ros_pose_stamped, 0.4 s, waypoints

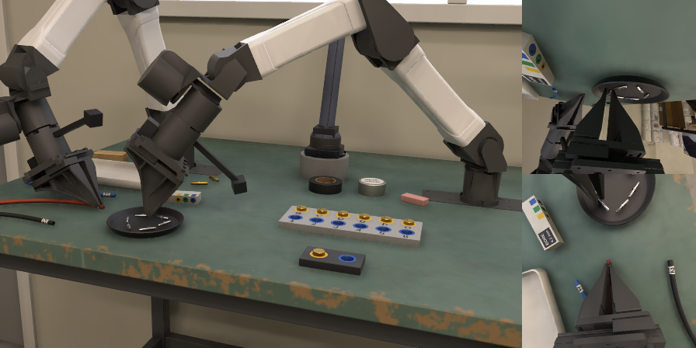R 352 -307 14, 6 48 -87, 99 -11 1, 4. L 365 -197 17, 26 -58 -77, 91 41 0, 9. Camera 1101 224 309, -92 -30 -27, -32 95 2
right_pose: {position: {x: 0.3516, y: -0.3074, z: 0.0143}, orientation: {x: -0.721, y: -0.645, z: -0.191, w: 0.166}}
right_gripper: {position: 0.0043}
left_pose: {position: {x: 0.3646, y: -0.1966, z: 0.0175}, orientation: {x: 0.512, y: 0.790, z: -0.183, w: 0.283}}
left_gripper: {position: 0.0089}

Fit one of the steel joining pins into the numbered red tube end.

right_pose: {position: {x: 0.3533, y: -0.3010, z: 0.0705}, orientation: {x: -0.722, y: -0.646, z: -0.206, w: 0.139}}
left_pose: {position: {x: 0.3644, y: -0.1965, z: 0.0174}, orientation: {x: 0.511, y: 0.791, z: -0.183, w: 0.283}}
left_gripper: {position: 0.0000}
